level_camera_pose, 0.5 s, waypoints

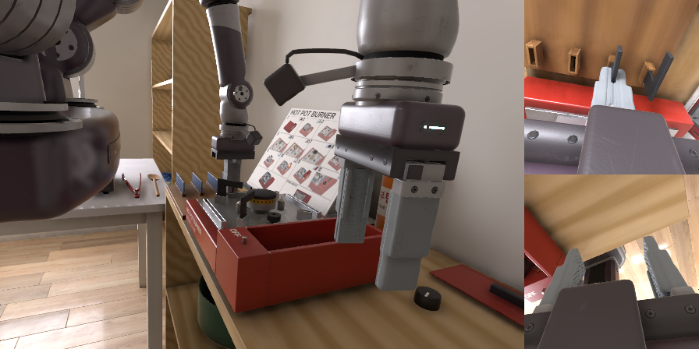R 102 113 243, 0 100 0, 16 0 -99, 69. L -63 198 726, 0 100 -1, 90 0 43, 3. Base. Camera 262, 2 22 98, 100 -7 0
R525528311500600500516500401069 L484549432500600499590500543003 B500500500

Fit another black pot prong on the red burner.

L492532422500600500583500556000
